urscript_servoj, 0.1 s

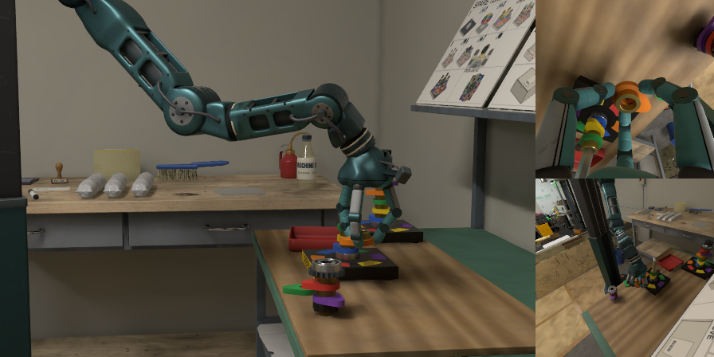R joints 52 38 62 20 -66 149, 465 -421 990, 0 1 -100, -92 39 1, 38, tips 0 -23 151, 26 15 152, -26 15 152. Torso joints 823. Base. Camera -276 -1417 1250, 48 87 -13, 88 -48 0
servoj([0.9048, 0.6648, 1.0883, 0.3547, -1.1452, 2.5943])
rq_move(189)
set_thumb([0.000, -0.023, 0.151])
set_index([0.026, 0.015, 0.152])
set_middle([-0.026, 0.015, 0.152])
set_torso([0.823])
set_base([0.000, 0.000, 0.0000])

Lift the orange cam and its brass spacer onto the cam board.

servoj([0.9166, 0.6844, 0.8629, 0.4238, -0.9607, 2.4641])
rq_move(214)
set_thumb([0.000, -0.003, 0.142])
set_index([-0.006, -0.001, 0.134])
set_middle([0.004, 0.000, 0.136])
set_base([0.000, 0.000, -0.0001])
